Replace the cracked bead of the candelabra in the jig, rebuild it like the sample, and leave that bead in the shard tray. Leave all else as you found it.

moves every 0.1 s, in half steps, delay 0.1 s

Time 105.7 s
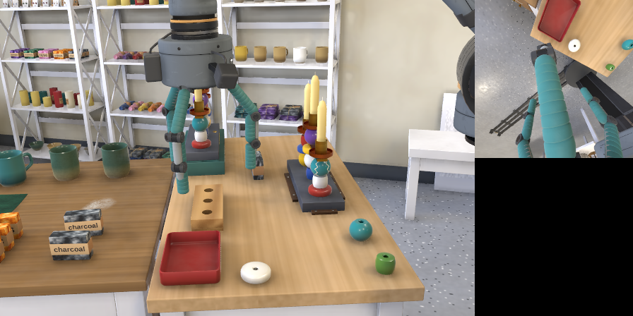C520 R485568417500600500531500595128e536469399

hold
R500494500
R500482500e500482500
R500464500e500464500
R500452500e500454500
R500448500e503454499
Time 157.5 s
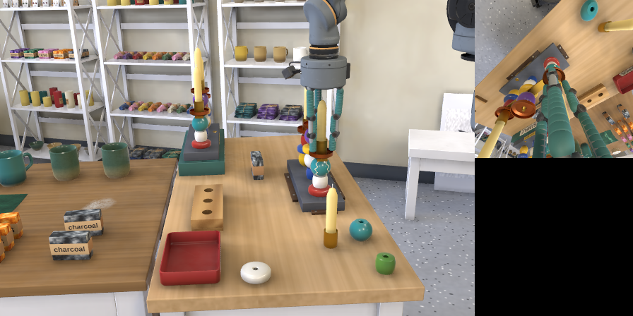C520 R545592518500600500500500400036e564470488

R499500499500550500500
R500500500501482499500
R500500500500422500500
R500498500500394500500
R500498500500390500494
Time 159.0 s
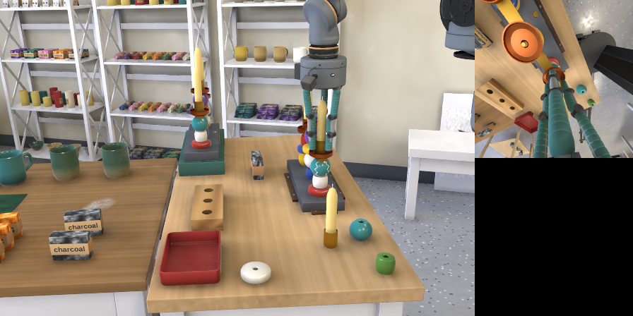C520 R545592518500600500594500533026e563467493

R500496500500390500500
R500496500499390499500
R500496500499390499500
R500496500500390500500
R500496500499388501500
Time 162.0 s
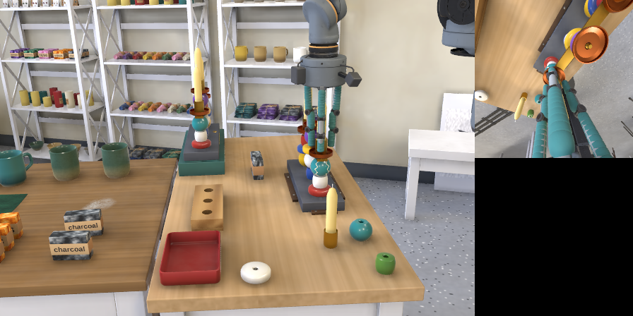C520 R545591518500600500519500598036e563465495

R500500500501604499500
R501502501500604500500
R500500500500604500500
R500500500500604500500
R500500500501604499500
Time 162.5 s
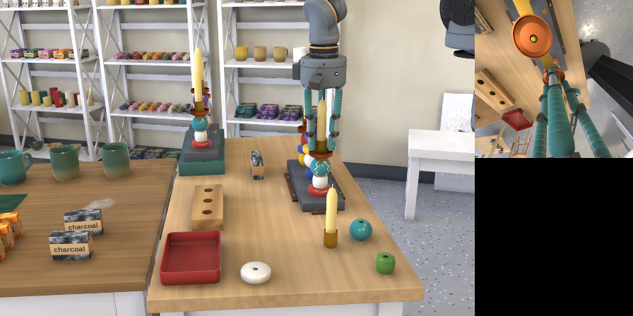C520 R545591518500600500595500531036e563467492

R500500500501604499500
R500500500500602500500
R500500500500604500500
R500500500500604500500
R500500500501604499500
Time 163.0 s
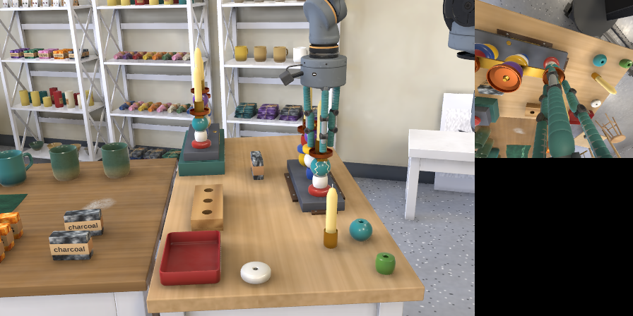C520 R545591518500600500585500448036e564468490

R499500499501604499500
R499500499500602500500
R500500500500604500500
R501500501500600500486
R500500500500580500500
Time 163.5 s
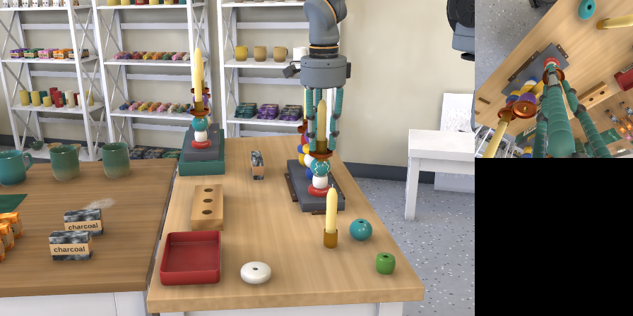C520 R545591518500600500506500400036e564469488

R499500499500546500500e503506489
R500500500501482499500
R500500500500422500500
R500500500500394500500
R500500500500388500495
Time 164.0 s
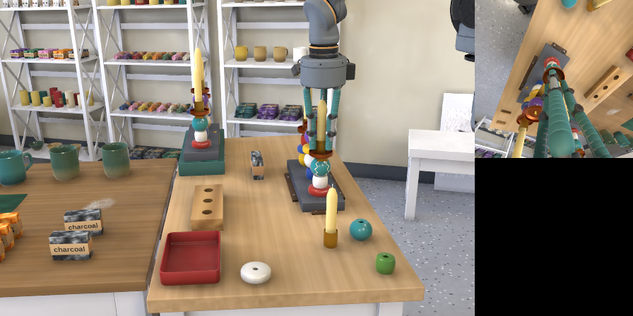C520 R545591518500600500485500401026e564470488

R500500500500388500500
R500500500500390500500
R500498500500390500500
R500498500499390501500
R500498500499388501500
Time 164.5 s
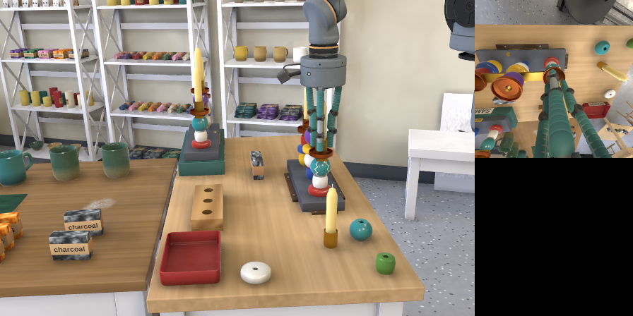C520 R545591518500600500577500436026e564468490

R500498500500388500500
R500498500500390500500
R500498500500390500500
R500498500500390500500
R500498500500390500500
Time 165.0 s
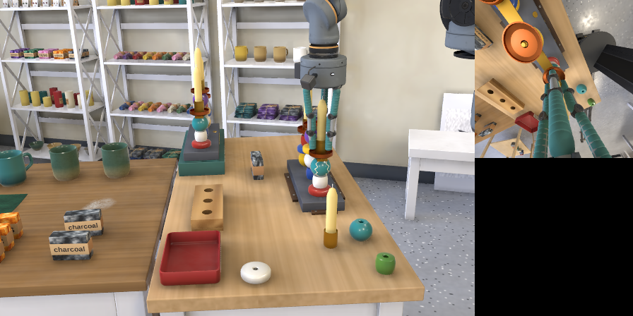C520 R545591518500600500595500533026e563466493

R500498500500388500500
R500498500500388500500
R500498500500390500500
R500498500500390500500
R500498500500390500500
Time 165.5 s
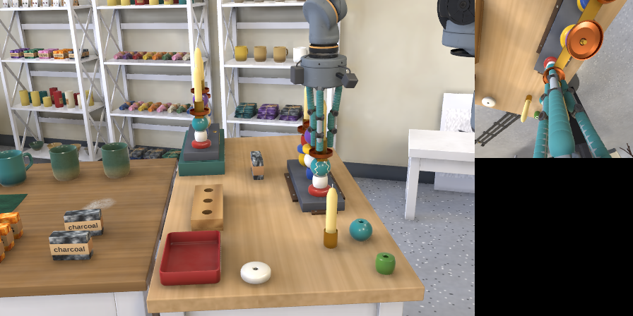C520 R545591518500600500521500598026e563465495

R500496500500390500500e500498503
R500496500500388500500
R500496500500388500500
R500496500500388500500
R500496500500390500500
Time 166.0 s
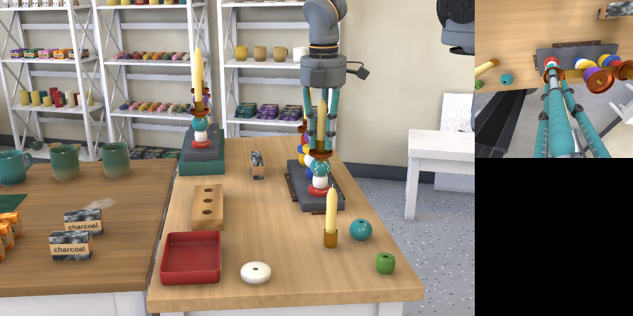C520 R545591518500600500427500568026e563464497

R500496500500390500500
R500496500500398500500
R500496500500434500500
hold
hold
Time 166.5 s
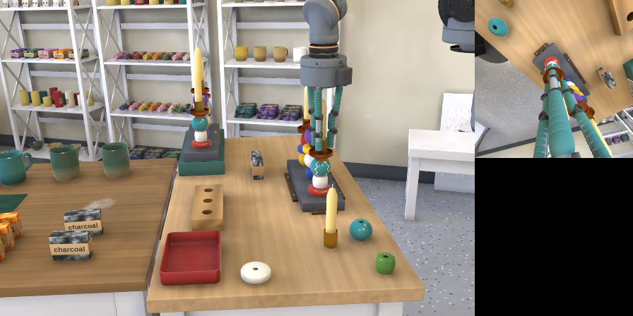C520 R545591518500600500401500486026e563463500

hold
R500496500500518500510
R500496500500542500500
R501498499499572499500
R500502497499598499500
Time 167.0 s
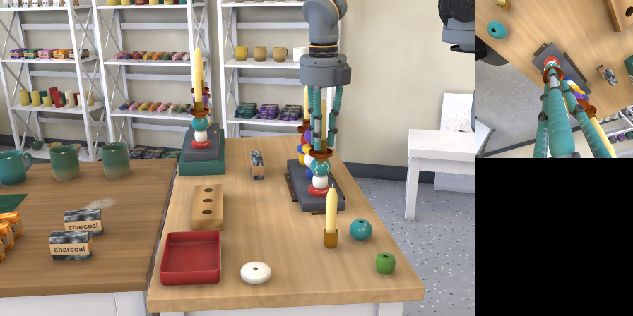C520 R545591518500600501400500499032e563463499

R500502500500610500500
R500500500500612500500
R501500499500612500500e500506483
R501500499501612499500
R499500499501612499500
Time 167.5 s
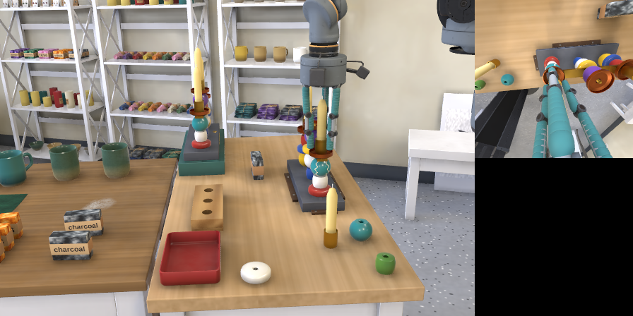C520 R545591518500600500435500576036e563464497

R500500500500612500500
R501500501500612500500
R500500500500612500500
R499500499500612500500
R500500500500612500500
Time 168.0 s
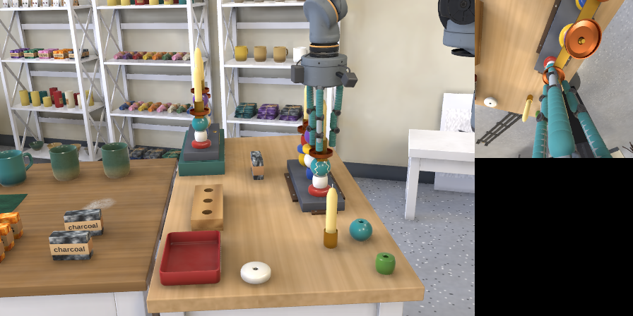C520 R545591518500600500543500590036e563465494

R500500500500612497500
R500500500500612497500
R500502500500612500500
R500500500501612501500
R500500500501612499500
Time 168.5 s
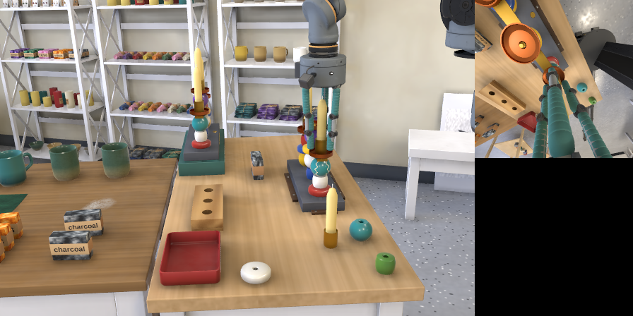C520 R545591518500600500600500509036e563467492

R500500500501612499500
R500500500500612500500
R500500500500612500500e505508487
R500500500500612500500
R499500499501612499500
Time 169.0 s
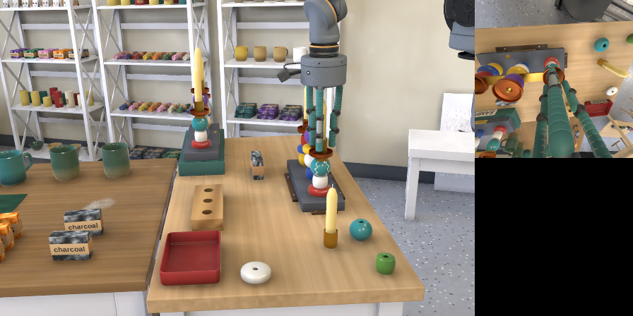C520 R545591518500600500566500425036e564468489

R500500500501612499500
R500500500500608500486
R500500500500586500500
R500500500499550499500
R500500500500482500500
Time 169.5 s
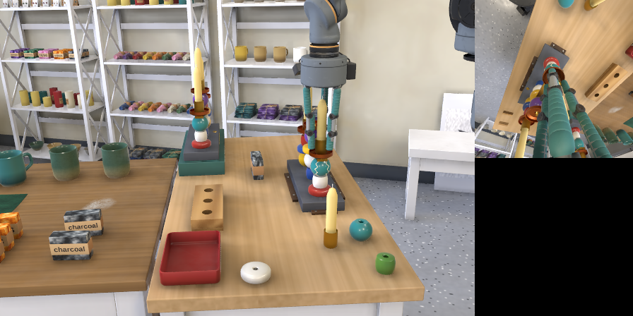C520 R545591518500600500466500406029e565470487

R499500499500422500500
R499500499500394500500
R500500500500388500495
R500500500500388500500
R500500500500390500500
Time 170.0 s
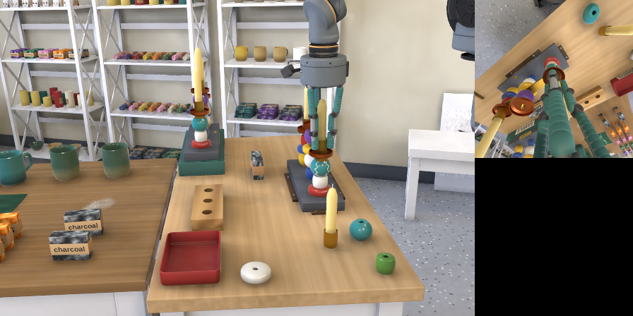C520 R545591518500600500526500404026e564468489

R500500500499390501500e501498504
R499498499499388501500
R499498499500388500500
R499498499500390500500
R500498500499390501500
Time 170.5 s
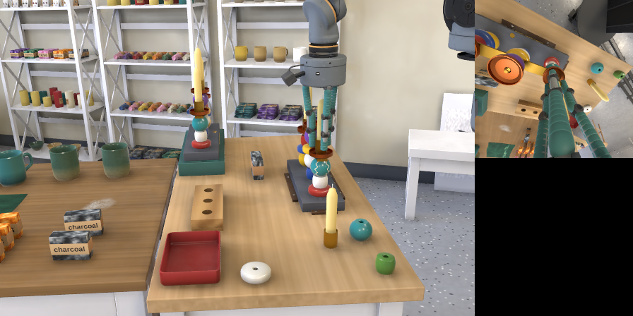C520 R545591518500600500596500472026e564467490

R500498500499390501500
R500498500500388500500
R499498499500388500500
R500498500499390501500
R500498500500390500500
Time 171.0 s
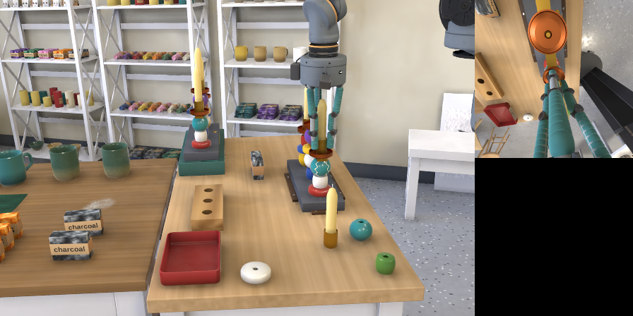C520 R545591518500600500573500568026e563466493

R500498500500390500500
R500498500500388500500
R500498500500388500500
R500498500500390500500
R500496500500390500500
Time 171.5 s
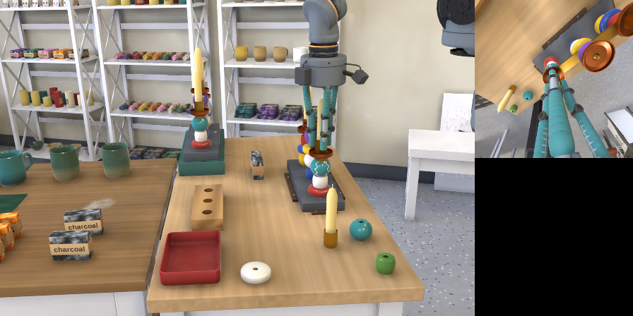C520 R545591518500600500490500599026e563464496

R500496500500390500500
R500496500500390500500
R500496500499388501500
R500496500499390501500
R500496500500398500500
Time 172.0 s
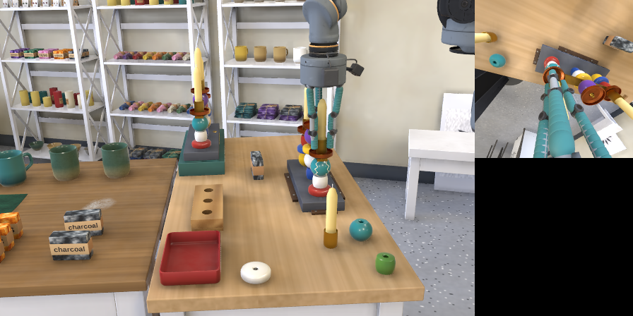C520 R545591518500600500406500534026e563463499

R500496500500434500500
hold
R500496500500496500500
hold
R500496500500504500510
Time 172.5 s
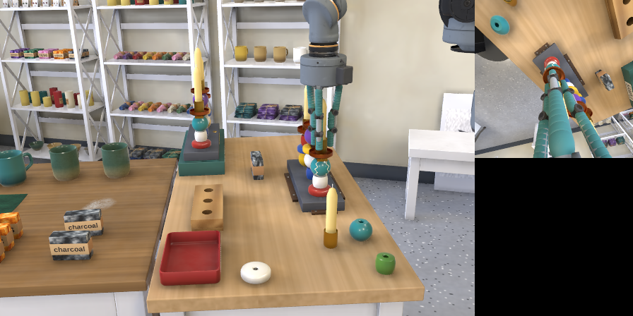C520 R545591518500600500401500485026e563463500

R500496500500518500500
R500498500500540500500
R501502499500570500500e498504486
R500502500501594499500
R500500497500604497500
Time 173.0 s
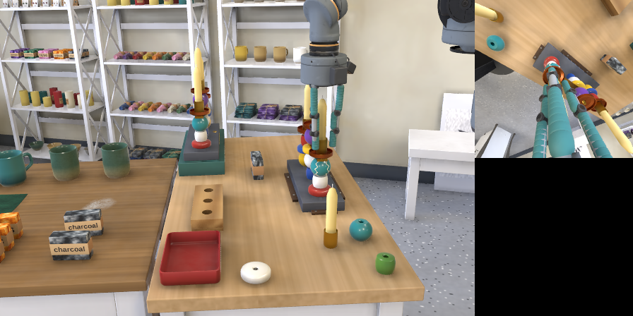C520 R545590518499600500403500523036e563463499

R501500499499606499500
R500500503500608500500
R499500501501608499500
R500500497501608499500
R500500497500608500500
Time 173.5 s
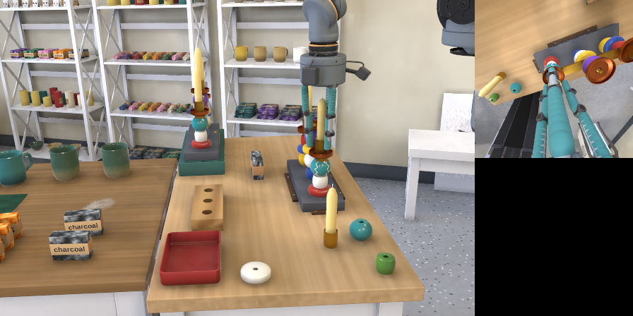C520 R545590518500600500467500594036e563464496

R500500500500606500500
R500500503500608500500
R500502500501608499500
R500500500501608499500
R500500500500606500500
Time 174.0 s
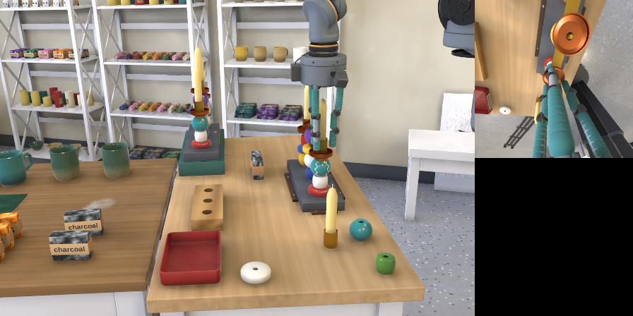C520 R545591518500600500553500585036e563465494

R500500500500608500500
R500500500500606500500
R500500500500606500500
R500500500501608499500
R500500500501608499500e500512483
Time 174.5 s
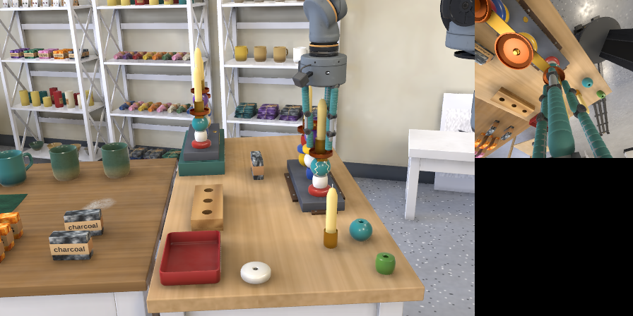C520 R545591518500600500600500502036e564466492

R500500500500606500500
R499500499500606500500
R500500500500608500500
R500500500501608499500
R500500500501608499500
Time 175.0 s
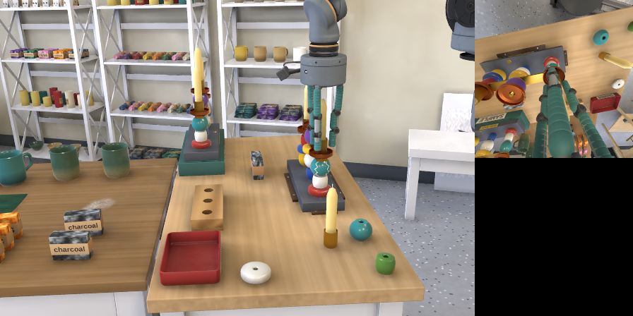C520 R545591518500600500556500417036e564468489

R500500500500604500486
R500500500500582500500
R500500500500546500500
R500500500500484500500
R500500500500426500500
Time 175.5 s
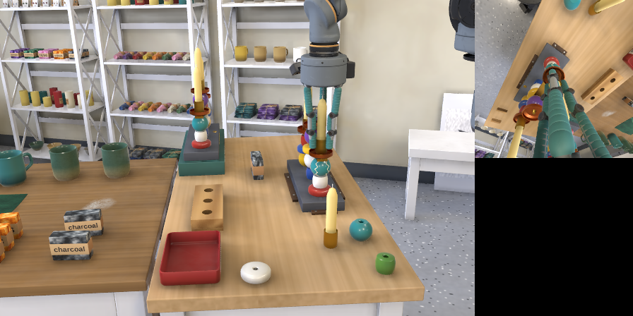C520 R545591518500600500482500402027e565469487

R500500500500398500493
R500500500500394500500
R500498500500394500500
R500498500500394500500
R500498500500394500500
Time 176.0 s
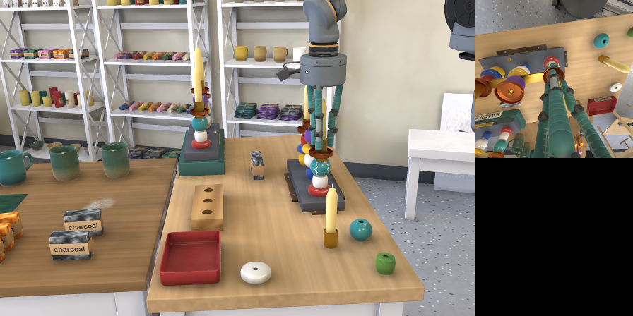C520 R545591518500600500568500427026e564468489

R500498500500394500500
R500498500500394500500
R500498500499394501500e501498504
R500498500499394501500
R500498500500394500500
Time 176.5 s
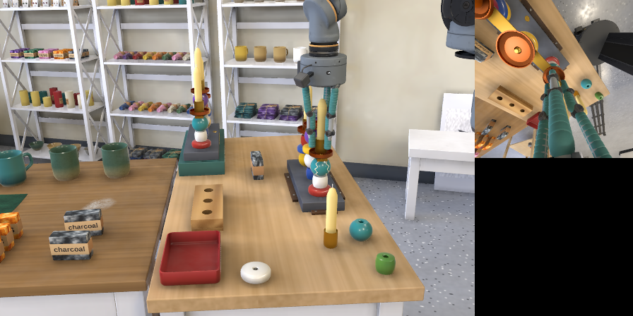C520 R545591518500600500599500516026e564466491

R500498500500394500500
R500498500500394500500
R500498500500394500500
R500498500500394500500
R500498500500394500500
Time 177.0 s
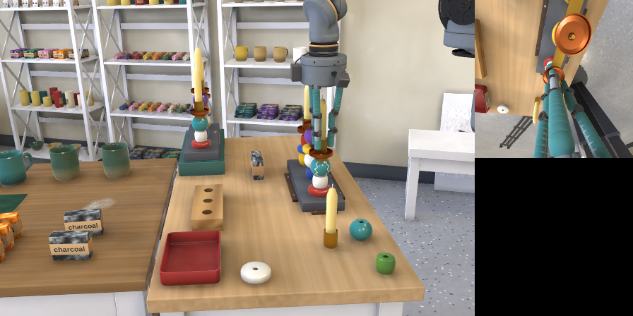C520 R545590518500600500541500591026e563465494

R500496500500394500500
R500496500500394500500
R500496500500394500500
R500496500500394500500
R500496500500394500500
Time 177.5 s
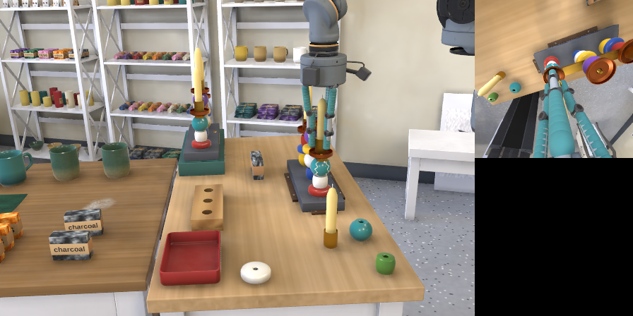C520 R545590518500600500447500585026e563464496

R500496500500394500500
R500496500500394500500
R500498500500394500500
R500500500499402499500
R500500500497438500500
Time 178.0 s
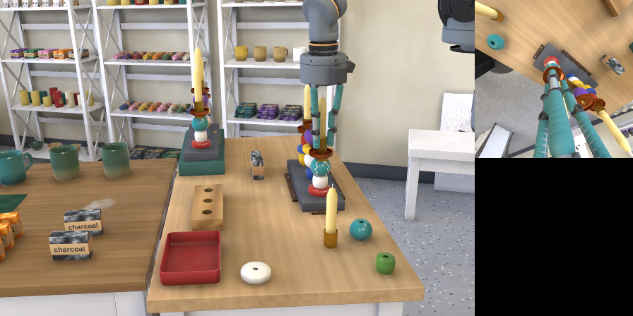C520 R545590518500600501400500503026e563462499

R501500499499476501500
hold
hold
R500490500
R499482499500504500500
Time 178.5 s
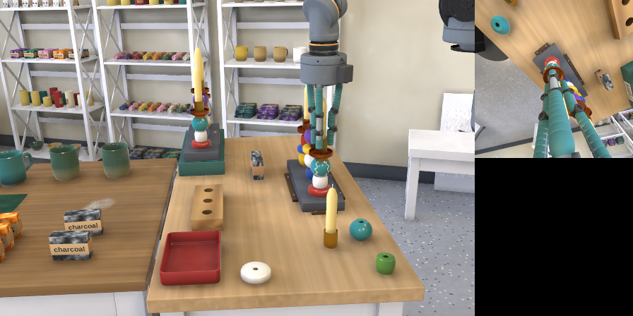C520 R545590518500600500401500485026e563462500

R496476490500520500500
R489476474500540500500
R477490453501566499500
R468510434500584497500e465508443
R462528423499592499500
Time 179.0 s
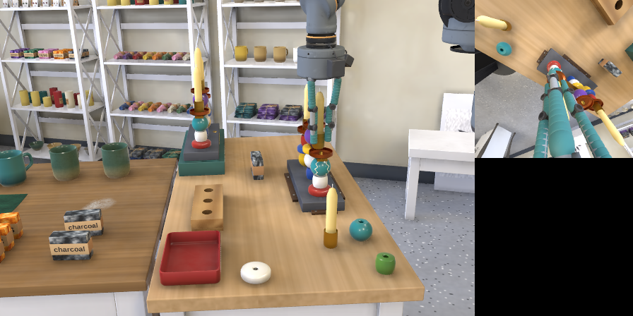C520 R542586511500600500402500522026e563459493

R461538418500596500500
R461544421501596499500
R462548423500596500500
R461552424500596500500
R465556428501594501500
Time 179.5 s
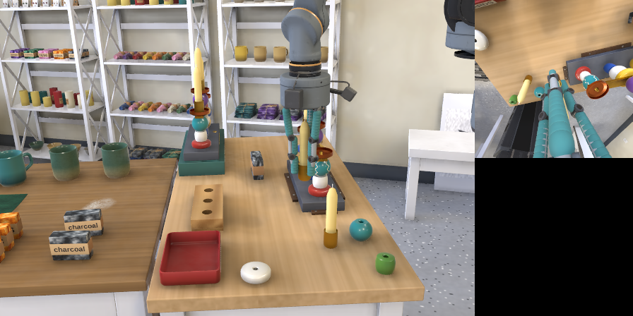C520 R532597489501600500454501589026e550467479

R470560437501596501500
R474562450501592501500
R484560468500576500500
R493558484500556500500
R497550494499530501500
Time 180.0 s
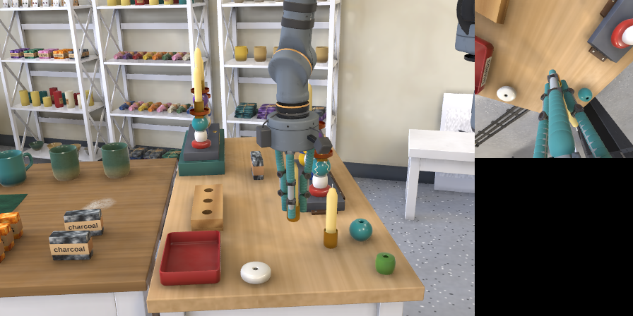C520 R525614476501600500530500595026e539481468

R499540499
R500530500
R501520501501500501500
R500508500
R500502500
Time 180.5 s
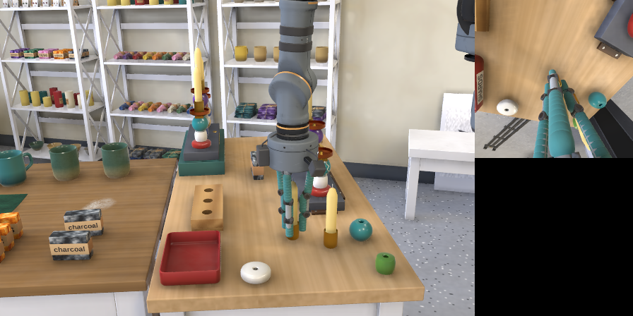C520 R525623476500600500538500592026e536491470

hold
hold
R500502500500500500514
hold
hold
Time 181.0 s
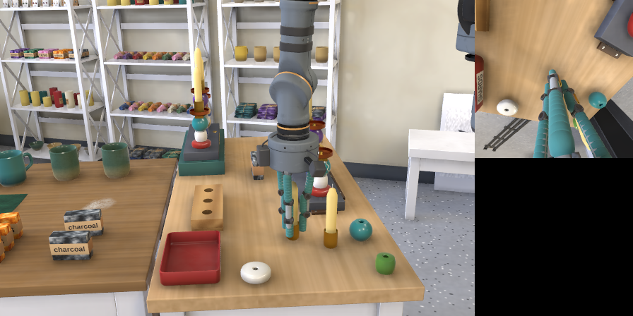C520 R525623476500600500538500592027e535491470

hold
hold
hold
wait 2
R500482500500514500500e510484493
R500464500500532500500e520466486
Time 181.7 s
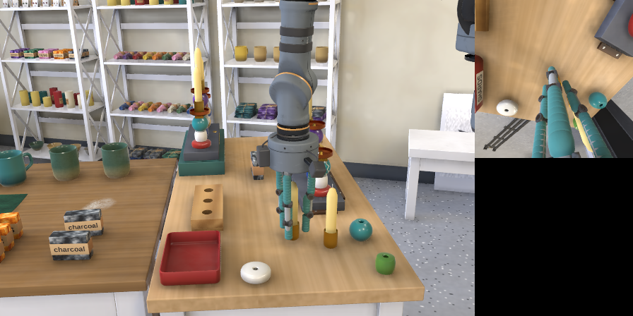C520 R525623476500600500538500592040e535491470

R501448499500550500500
R501440499499562499500
R500436500499568499500
R499436501501570499500
R501436499501570499500
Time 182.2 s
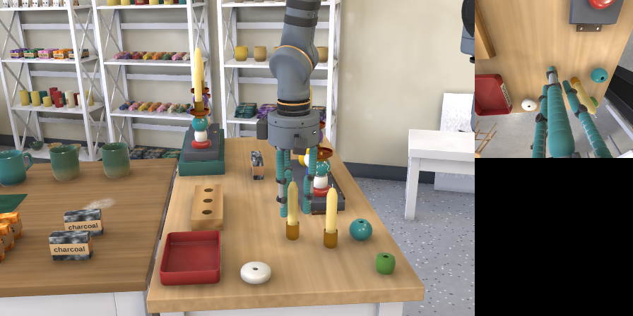C520 R525609476499600500576501565040e542479466

R501436499499570499500
R500438500499570499500
R500436503500570500503
R502432514501568499500
R508430531500570497500
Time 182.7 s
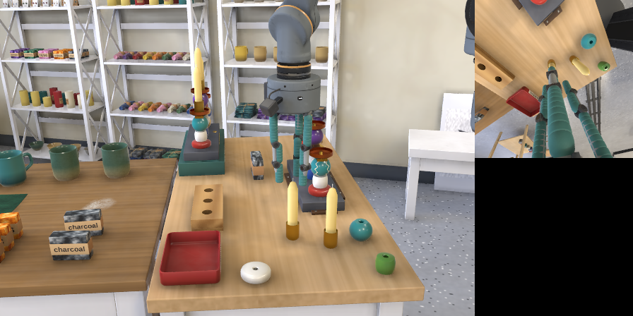C520 R525592476499600500600501506041e550466461

R513434557499570499500
R515442580500570500500
R519450592500570500500
R519454595499568499500
R520458597499568499500
